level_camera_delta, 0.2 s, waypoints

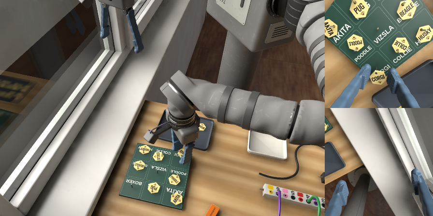R -127 444 692, 0 100 0, -82 0 57, 124. L 55 643 414, 5 100 2, -41 0 91, 33. Camera 1532, 0 74 68, 100 0 0

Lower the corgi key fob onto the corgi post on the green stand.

R500500500 L500509500500500500497
